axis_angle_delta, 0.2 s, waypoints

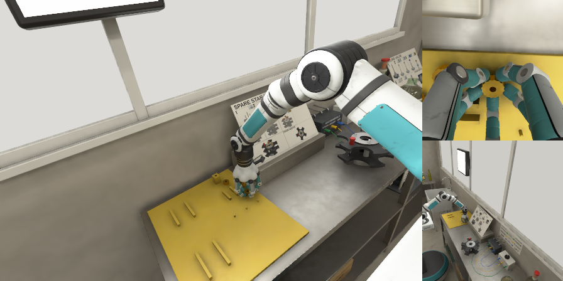R 651 23 847, 0 0 -100, -62 78 0, 26, tips 0 -20 147, 20 -7 147, 13 17 147, -12 18 147, -20 -7 147. Base. Camera 105 424 1489, 78 -39 -48, -52 -84 -16

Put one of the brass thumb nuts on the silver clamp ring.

position: 0.0 -0.1 0.1; gripper: 0.8; thumb: 0.0 0.9 -0.5; index: -1.3 0.4 -0.7; middle: -0.9 -1.2 -0.8; ring: 0.9 -1.2 -0.7; little: 1.3 0.4 -0.7
base: 0.0 0.0 0.0
